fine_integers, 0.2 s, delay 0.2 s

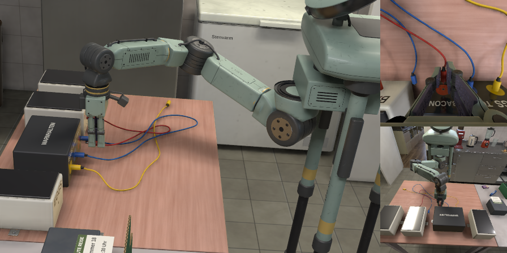R 774 52 57, -1 0 -100, -3 100 0, 12. Base. Camera 554 1447 857, -2 -88 -47, -100 -2 8
77403,5190,5687,476,-31338,14,1222,0,0,0

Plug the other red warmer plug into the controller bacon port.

77758,5193,5529,429,-31389,6,36,5,2,1
